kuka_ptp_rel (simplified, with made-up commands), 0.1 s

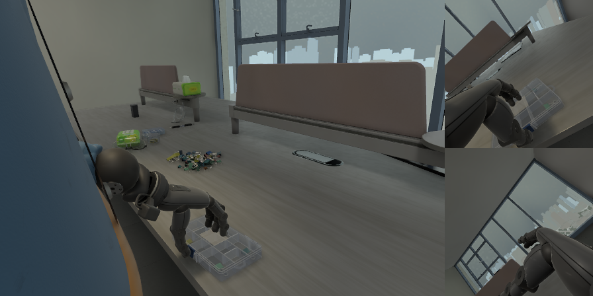R joints -1 29 -29 110 -26 16 132, 413 -60 364, 12 99 8, 96 -13 26, 96, tips 17 -13 122, 29 106 124, 6 107 125, -18 107 121. L joints -36 20 5 103 -11 -26 42, 267 404 35, 16 5 -99, -93 -32 -16, 63, tips 16 -9 124, 27 -90 124, 6 -86 123, -16 -84 121. Torso joints 514. Camera 161 -93 371, 29 91 -29, 95 -32 -5

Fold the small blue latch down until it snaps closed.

L: PTP_REL {A1 0.09, A2 -2.89, A3 1.69, A4 -1.61, A5 -2.85, A6 4.20, A7 -0.23}
L: GRIP(46.9)
L: SET_thumb({thumb_x 0.5, thumb_y -3.0, thumb_z 0.0})
L: SET_middle({middle_x 0.0, middle_y 3.9, middle_z 0.1})
L: SET_ring({ring_x -0.2, ring_y 1.4, ring_z 0.0})
